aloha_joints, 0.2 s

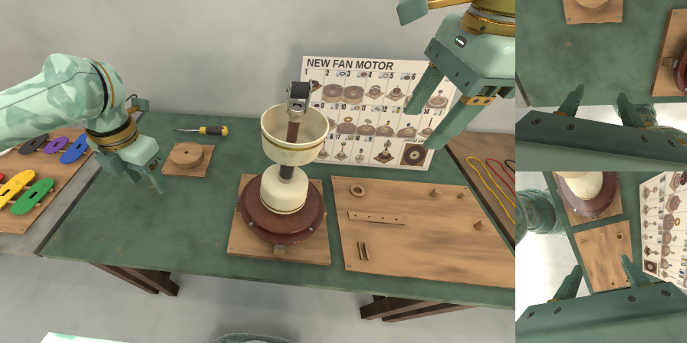R joints 132 47 -99 109 -106 120 -69, 439 -212 304, 1 -1 -100, 100 0 1, 70. L joints 78 61 -64 125 131 -127 -89, 407 265 140, 0 0 -100, -27 -96 1, 60. Torso joints 289. Base. Head 6 50. Camera 162 8 495, 64 6 -77, 10 -100 0
[1.368, 1.056, -1.121, 2.180, 2.287, -2.216, -1.548, 0.55, 2.298, 0.815, -1.728, 1.895, -1.847, 2.093, -1.203, 0.64, 0.289, 0.000, 0.000, 0.000, 0.098, 0.873]

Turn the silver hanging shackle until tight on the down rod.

done
